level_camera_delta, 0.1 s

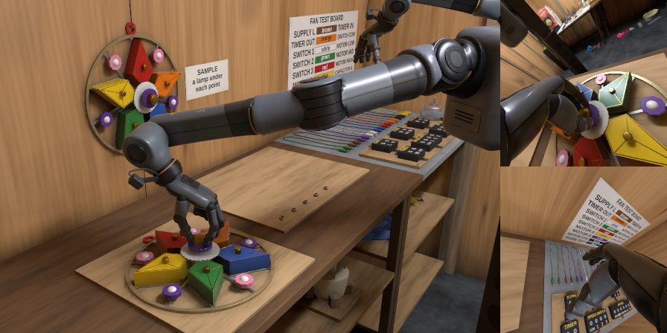R 383 242 1568, 0 100 0, -30 0 95, 96, tips 17 -13 122, 29 106 123, 6 107 125, -18 107 121. L -108 500 884, 0 100 0, -100 0 6, 21, tips 17 -29 123, 25 -66 124, 6 -66 124, -14 -42 57. Base. Camera 586, 0 36 93, 100 0 0

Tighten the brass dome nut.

R500500500 L500499500500500500485t500496499i500501500m500503499r500500500 B500500500
